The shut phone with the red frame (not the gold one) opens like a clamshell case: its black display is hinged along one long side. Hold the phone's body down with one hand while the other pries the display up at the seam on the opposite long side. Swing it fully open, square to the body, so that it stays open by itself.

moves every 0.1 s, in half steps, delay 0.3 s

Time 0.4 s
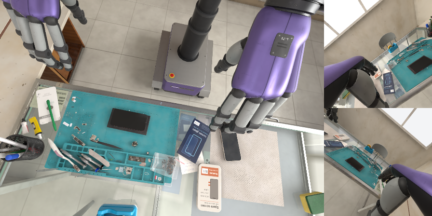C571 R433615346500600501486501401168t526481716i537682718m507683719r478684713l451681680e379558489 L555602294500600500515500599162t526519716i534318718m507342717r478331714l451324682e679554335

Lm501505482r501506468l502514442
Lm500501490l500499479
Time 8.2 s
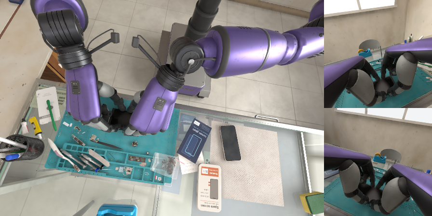C571 R472651287541591491484498401030t526542718i527619720m511576630r483570616l462569604e409616442 L482651286458590506517501599028t526457718i527381720m511424630r483430616l463432604e639579346

Rt500502500i500496499m500500499r500500499 Lt500499500i500505499
R501502502500500500500t501512497i502486496m500500495r500501496l501500497 Lt500491498i501514497m500500497r500499497l500500498
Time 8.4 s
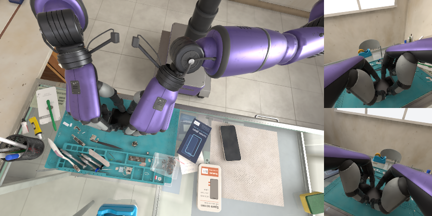C571 R472651287541591491484498401025t527545718i527617720m511576630r483570616l462569604e409616442 L482651286458590506517501599025t526454718i526382720m511424630r483430616l463432604e639579346

Rt501521494i503477494m500499494r500500495l501501495 Lt501481495i503524494m500501494r500500495l501500495
Rt501525493i503473492m500499494r500500495 Lt502474492i504530491m500501494r500500495l501499495
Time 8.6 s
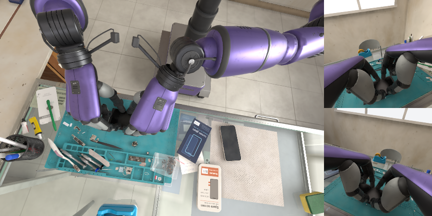C571 R472651287541591491484498401023t527548718i527617720m511576630r483570616l462569604e409616442 L482651286458590506517501599022t527451718i527382720m511424631r483430616l463432604e639579346

Rm500500494r499500495l501501496 Lm500500494r500500495l501499496
Rm500500494r499501495l501501496 Lm500500494r500499495l501499496
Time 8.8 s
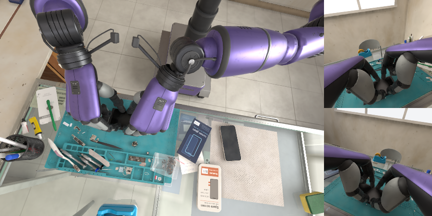C571 R472651287541591492484498401023t527547718i527617720m511576629r483571614l463569603e409615442 L482651286458590506517501599022t527451718i527383720m511424630r483430615l463432604e639579346

Rt502525493m500500495r500501495l501501496 Lm500500494r500499495l501499496
Rm500500495r500501495l500501496 Lm500500495r500499495l501499496
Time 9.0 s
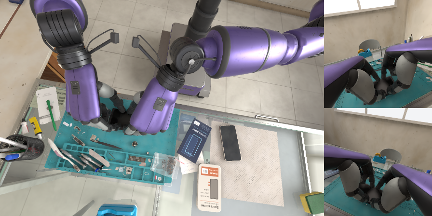C571 R472651287541591492484498401022t527547718i527616720m511576623r483571610l463570599e409615442 L482651286458590506517501599022t527452718i527383720m511424624r483430611l463431599e639579346

Rm500500495r500501495l500501496 Lm500500495r499499495l500499496
Rm500500495r499501495l500501496 Lm500500495r499499495l500499496
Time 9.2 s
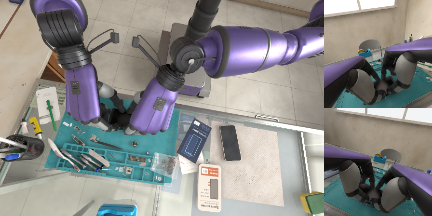C571 R472651287541591492484498401023t527547718i526616720m511576619r483571607l463570596e409615442 L482651286458590506517501599022t527452718i527383720m511424620r483429607l463430597e639579346

Rm500501496r499502496l500501496 Lm500499495r499499496l500499496
Lr500498497l500499497
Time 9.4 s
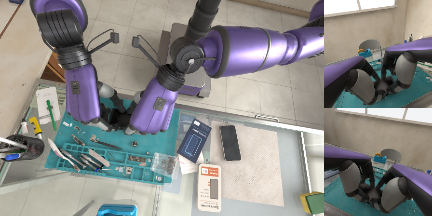C571 R472651287541591492484498401023t527547718i526616720m511576616r483571604l462571594e409615442 L482651286458590506517502599022t527452718i527383720m512424617r483429604l463429594e639579346

Rm500502498r500503498l500501498 Lm500498497r500498498l500498498
hold
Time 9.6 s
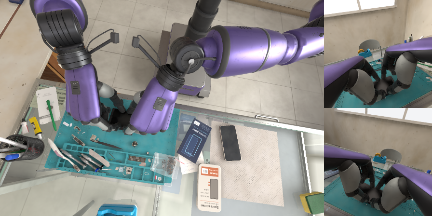C571 R472651287541591492484498401023t527547718i526616720m511576613r483572600l462572591e409615442 L482651286458590506517502599022t527452718i527383720m512424613r483429601l462429591e639579346

Lr499497498
hold
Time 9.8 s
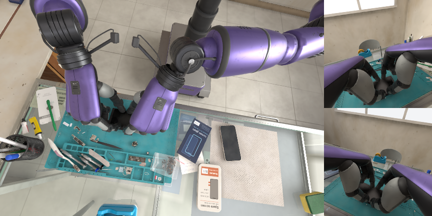C571 R472651287541591492484498401023t527547718i526616720m511577611r482573599l462572590e409615442 L482651286458590506517502599023t527452718i527383720m512423611r483428600l462428590e639579346

hold
L501500502502500499500
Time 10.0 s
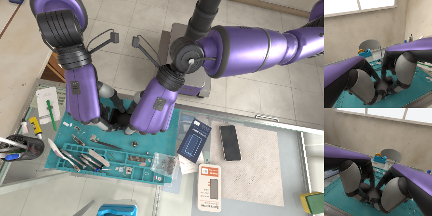C571 R472651287541591492484498401024t527547718i526616720m511578610r483575598l461573589e409615442 L482651286458590506517502599023t527452718i527383720m512422610r483427599l462427589e639579346

R500502504 L501500502503500498500
L501500502504500500500
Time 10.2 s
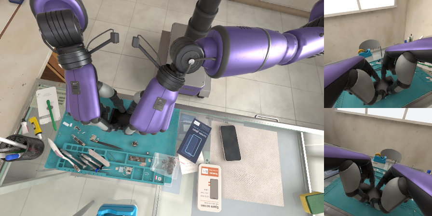C571 R472651287541591492484498401024t527547718i526616720m511578610r483575598l461573589e409615442 L482651286458590506517502599023t527452718i527383720m512422610r482425598l461426589e639579346

R499504503498500501500 L501500502506500499500
L501500502506500499500
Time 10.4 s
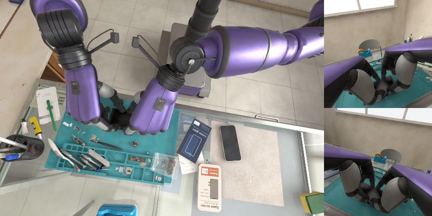C571 R472651287541591492484498401024t527547718i526616720m511578610r483575598l461573589e409615442 L482651286458591506517501599023t527452718i527383720m512422610r482425598l461426589e639579346

R499504503497502499500 L501500502506500499500
L501500502506500499500
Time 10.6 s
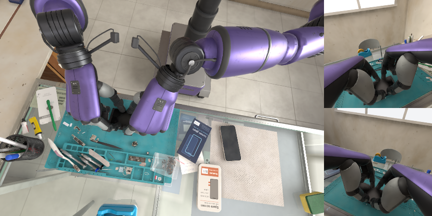C571 R472651287542591491484498401024t527547718i526616720m511578610r483575598l461573589e409615442 L482651286458591507517500599024t526452718i527384720m512422610r482425598l461426589e639579346

R500504504497500502500 L501500502506500499500
R501506502497500502500 L500500500506500499500
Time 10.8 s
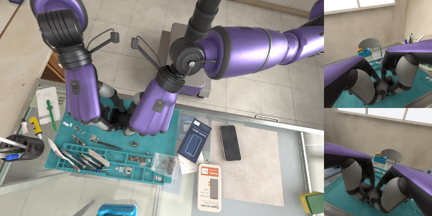C571 R472651287541591491484498401024t527547718i526616720m511578610r483575598l461573589e409615442 L482651286459591509517498599024t526452718i527384720m512422610r482425598l461426589e638579346

L501500502506500499500
hold
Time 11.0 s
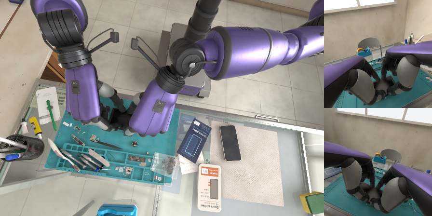C571 R472651288542590491484497401024t527547718i526616720m511578610r483575598l461573589e409616443 L482651286459591510517497598023t526452718i527384720m512422610r482425598l461426589e638579346

hold
L499500503508500498500
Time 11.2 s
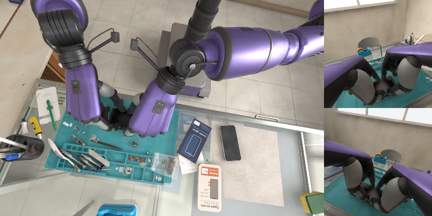C571 R472651288541591491485497401024t528547718i526616720m511578610r483575598l461573589e409616443 L482651285459590511517496598024t526453718i527384720m512422610r482425598l461426589e637578346

hold
R499506503
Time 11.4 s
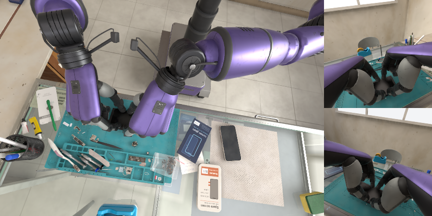C571 R472651287541591491485497401024t528547718i526616720m511578610r483575598l461573589e409616443 L482651285459590511517496598024t526453718i527384720m512422610r482425598l461426589e637578346

L500500504506500499500
hold
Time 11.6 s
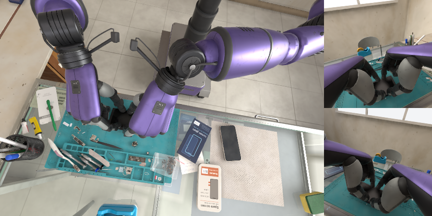C571 R472651288541591491485497401024t528547718i526616720m511578610r483575598l461573589e409616443 L482651285459590512517495598024t525453718i527385720m512422610r482425598l461426589e637578346

hold
L501500506504502500500
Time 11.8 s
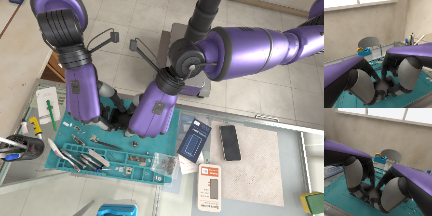C571 R472651288541591491485497401024t528547718i526616720m511578610r483575598l461573589e409616443 L482651285459590511517495598024t525453718i527385720m512422610r482425598l461426589e637578346

R501504502498502501500 L501502506502502499500
R501504502500502500500 L501504506499500498500
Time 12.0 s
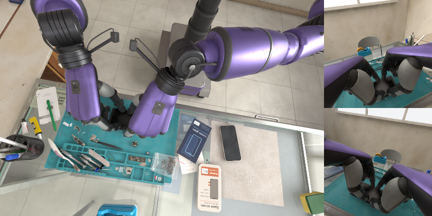C571 R472651288541591491485497401024t528547718i526616720m511578610r483575598l461573589e409616443 L482651285459590511516495599024t525453718i527385720m512422610r482425598l461426589e637578346

R500504500502500499500 L500506507497500499500
R500502500504500500500 L500508507497500499500
